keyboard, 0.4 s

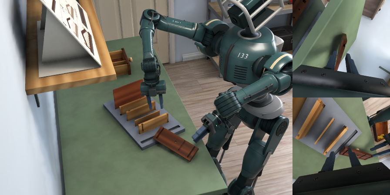R -22 1125 1496, 9 99 -10, 99 -10 -7, 40. L 148 1222 1370, -76 43 -49, -23 -88 -42, 28. Base. Camera 1281, -4 58 81, 100 6 0

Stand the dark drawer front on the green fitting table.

L> a26 f15 s17 l1
